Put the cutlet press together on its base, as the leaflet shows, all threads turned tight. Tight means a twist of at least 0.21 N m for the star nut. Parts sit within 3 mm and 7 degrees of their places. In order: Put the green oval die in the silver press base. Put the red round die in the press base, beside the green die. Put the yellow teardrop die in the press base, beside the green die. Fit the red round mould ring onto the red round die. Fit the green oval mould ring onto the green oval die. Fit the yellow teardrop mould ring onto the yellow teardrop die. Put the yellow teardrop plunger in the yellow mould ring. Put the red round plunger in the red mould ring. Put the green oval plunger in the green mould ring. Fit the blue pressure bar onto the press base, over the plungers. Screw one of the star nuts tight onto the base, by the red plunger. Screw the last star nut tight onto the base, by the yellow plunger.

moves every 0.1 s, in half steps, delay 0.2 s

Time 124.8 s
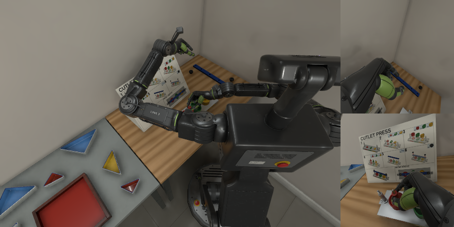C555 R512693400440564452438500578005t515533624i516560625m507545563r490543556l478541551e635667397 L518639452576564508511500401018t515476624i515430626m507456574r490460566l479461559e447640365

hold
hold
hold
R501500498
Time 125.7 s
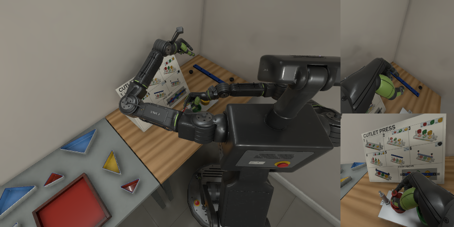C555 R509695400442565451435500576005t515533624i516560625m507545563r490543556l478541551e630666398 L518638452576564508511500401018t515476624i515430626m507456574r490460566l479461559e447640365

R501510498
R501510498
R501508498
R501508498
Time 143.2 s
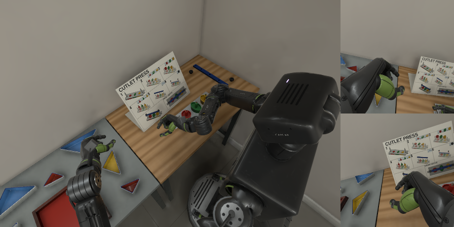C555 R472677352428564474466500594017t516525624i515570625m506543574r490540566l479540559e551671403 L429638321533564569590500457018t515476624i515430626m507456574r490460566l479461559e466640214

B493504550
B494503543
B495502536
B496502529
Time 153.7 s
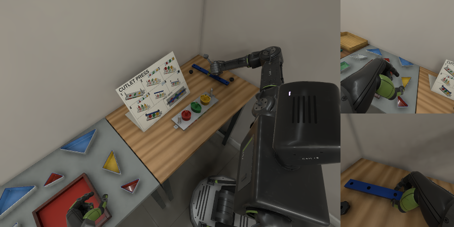C555 R559711491470588536576500565011t514528624i517564626m506544565r490541558l479541553e610633422 L431638277513565575599500483018t515476624i515430626m507456574r490460566l479461559e496640183

R495392472502486499500
R489398466500480500500
R484404457500474500500r499502499l500500499
R482410449501470502500
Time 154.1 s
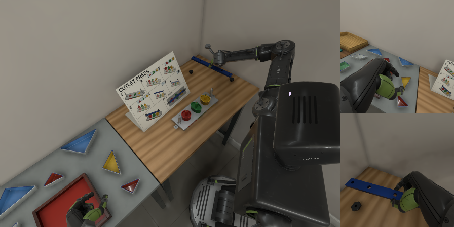C555 R557689487467588533571500571012t515527624i517564626m506545563r490542556l478542551e617622418 L432638276513564575599500483018t515476624i515430626m507456574r490460566l479461559e496640183

R480418441501466502500
R479428437500464500500
R476440436500464500500
R477452438500464500500
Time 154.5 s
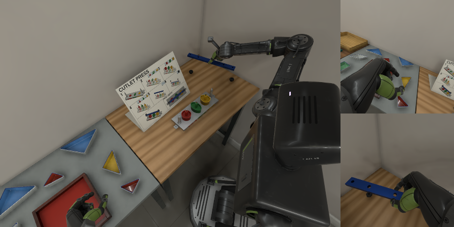C555 R553673477461588526555500583012t515527624i517564626m506545563r490543555l478542551e625612411 L431638276513565575599500483018t515476624i515430626m507456574r490460566l479461559e496640183

R475460438500464500500t505522492
R475468438500464500500
R475474438501462502500
R475480438501462502500
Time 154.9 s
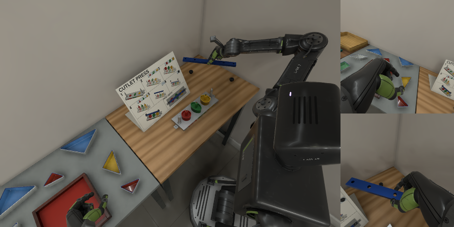C555 R546662462455589513527500596012t516528624i517565626m506545563r490543555l478542551e631607404 L432638276513564575599500483018t515476624i515430626m507456574r490460566l479461559e496640183

R477486440500464500500
R475492440500464500500
R475498438500464500500
R475504438500464500500
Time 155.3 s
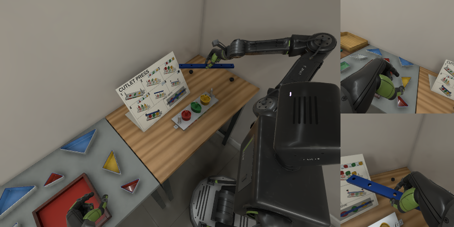C555 R540659448453588500499500600012t517528624i517565626m506545563r490543555l478542551e635605400 L432638276513564575599500483018t515476624i515430626m507456574r490460566l479461559e496640183

R473510439501464502500
R474514441501464502500
R475522438500464500500
R475532438498464501500
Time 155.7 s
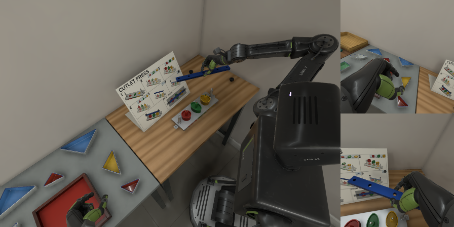C555 R534661435455588487472499596012t517528624i517565626m506545563r490543555l478542551e637606398 L432638276513564575599500483018t515476624i515430626m507456574r490460566l479461559e496640183

R473544439498462501500
R474556443500464500500
R478572450500470500500
R483580459501478502500
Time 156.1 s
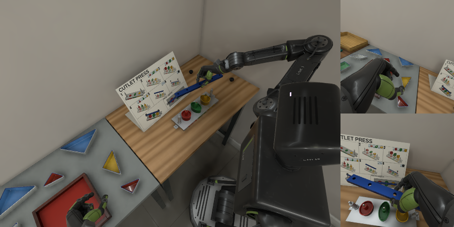C555 R528669421460588475447500585012t517528624i517565626m506545563r490543555l478542551e635609401 L432638276513564575599500483018t515476624i515430626m507456574r490460566l479461559e496640183

R489566476501488502500
R497544488500494500500
R501518498
hold
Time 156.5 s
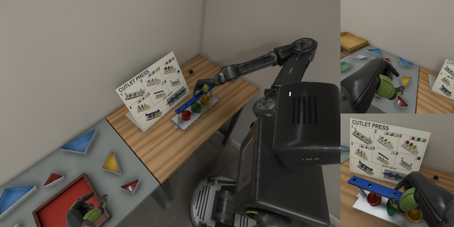C555 R524685414464588470435500576012t517528624i517565626m506545563r490543555l478542551e630615408 L431638276513564575599500483018t515476624i515430626m507456574r490460566l479461559e496640183

hold
hold
R502498499
R502502499505498495500
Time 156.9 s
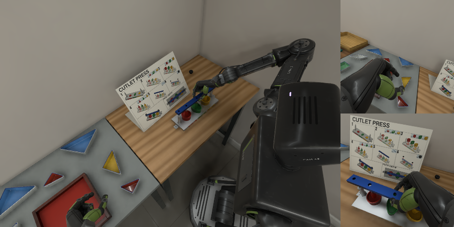C555 R525687414464588470435500576012t517528624i517565626m506545563r490543555l478542551e629616409 L431638276513564575599500483018t515476624i515430626m507456574r490460566l479461559e496640183

R502504499508496492500
R502506499
R502506499t502521493
R501508498
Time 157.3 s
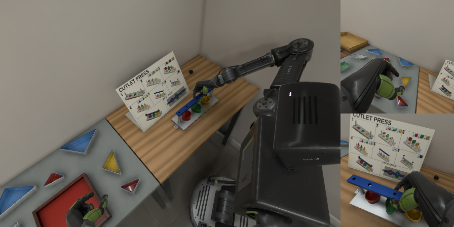C555 R525688414468591472433500575012t517528624i517565626m506545563r490543555l478542551e628617410 L431638276513564575599500483018t515476624i515430626m507456574r490460566l479461559e496640183

R501508498
R502508499
R502508499
R502508499
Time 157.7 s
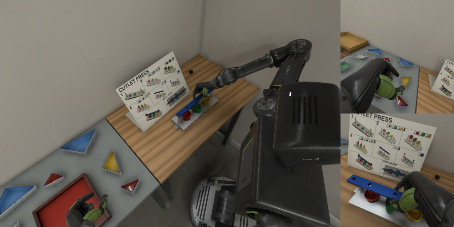C555 R525691414469591472433500575012t517528624i517565626m506545563r490543555l478542551e628618411 L431638276513564575599500483018t515476624i515430626m507456574r490460566l479461559e496640183

R502508499
R502508499
R501508498
R501510498
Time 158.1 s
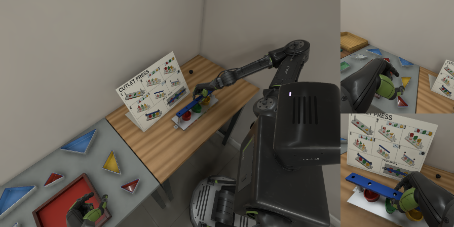C555 R525693414468591472433500575012t517528624i517565626m506545563r490543555l478542551e627619412 L431638276513564575599500483018t515476624i515430626m507456574r490460566l479461559e496640183

R502514499
R500498500500500500500
R500496500499500498500
hold
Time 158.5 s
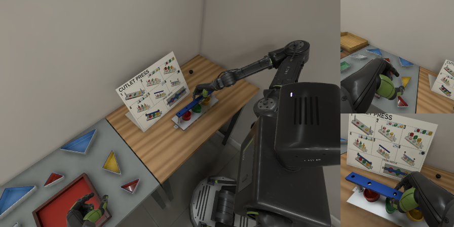C555 R525694414468591472433499575012t518528624i518565626m506545563r490543555l478542551e627620412 L432638276513564575599500483018t515476624i515430626m507456574r490460566l479461559e496640183

hold
hold
hold
hold
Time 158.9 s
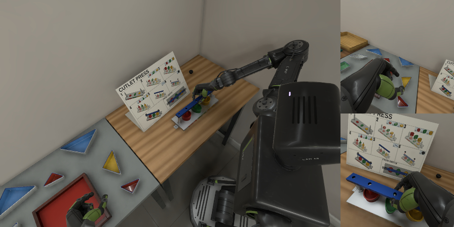C555 R525694415469591472433500575012t518528624i517565626m506545563r490543555l478542551e627619412 L431638276513564575599500483018t515476624i515430626m507456574r490460566l479461559e496640183

R501498498503500497500
R501500498505500495500
R501504498505500496500
R501506498
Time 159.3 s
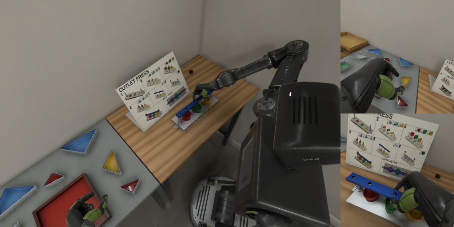C555 R525694414470592474433500575012t518528624i517565626m506545563r490543555l478542551e627620412 L431638276513564575599500483018t515476624i515430626m507456574r490460566l479461559e496640183

R501506498500500500500t501521494i502476491
R502506499
R504506499
hold
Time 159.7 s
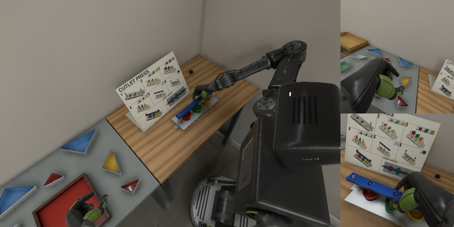C555 R525695414471592475433499575012t517527624i517564626m506545563r490543555l478542551e626621413 L431638276513564575599500483018t515476624i515430626m507456574r490460566l479461559e496640183

R502502499
hold
R502496499500500500500
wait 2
R502498499
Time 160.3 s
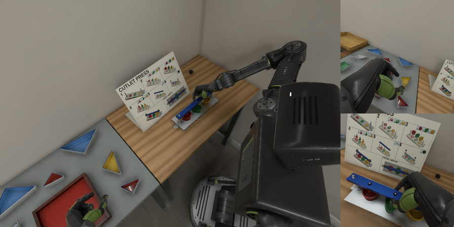C555 R525696414471592475433499575012t517527624i516564626m506545563r490543555l478542551e626621413 L432638276513564575599500483018t515476624i515430626m507456574r490460566l479461559e496640183

hold
R502496499t501522493i503477491
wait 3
R502500499t501514497i502486496
R502502499t500502500i500498500
R504504499t500498500i500502500
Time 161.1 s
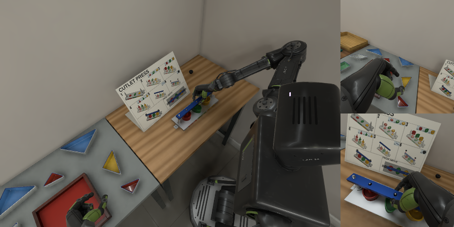C555 R525696414471592475433499574012t516527624i515564626m506545563r490543555l478542551e626621413 L431638276513564575599500483018t515476624i515430626m507456574r490460566l479461559e496640183

Rt500496500i500504500
Rt500492499i500508499m500500502r500499501l500499501
Rt499483500i500519499r500499502
Rt499487500i500516500m500500506r500498506l500499504
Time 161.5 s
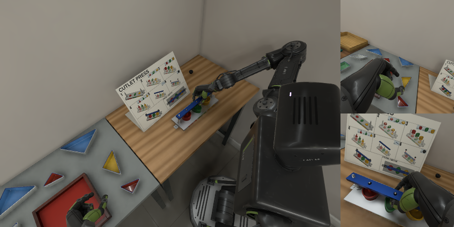C555 R525697414471592475433499575017t516524624i515568626m506545563r490543555l478542551e626621413 L431638276513564575599500483018t515476624i515430626m507456574r490460566l479461559e496640183

Ri500509500m500500506r500499504l501499504
Rt500498500m500500506r500499507l501499506
Rm500499505r500499505
Rm500499504r500499504l501499504
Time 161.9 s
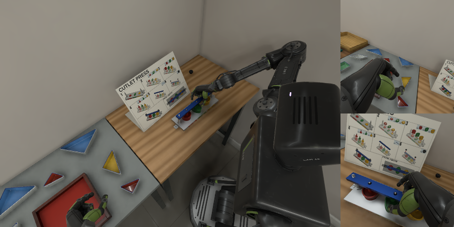C555 R525697414471592475433499575039t515510624i515584625m506544569r490541561l478540555e626621413 L432638276513564575599500483018t515476624i515430626m507456574r490460566l479461559e496640183

Rl501500502
R500490500r500500501
R502474499
R504460499
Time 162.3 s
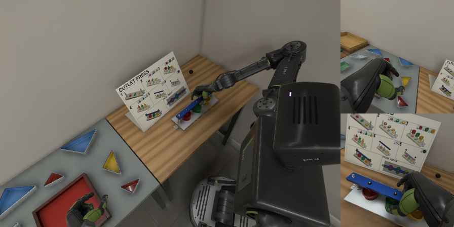C555 R525696414471592475433499575038t515510624i515584625m506543574r490540565l479539559e625621413 L431638276513564575599500483018t515476624i515430626m507456574r490460566l479461559e496640183

R501454498
R501460498
R502478499
hold
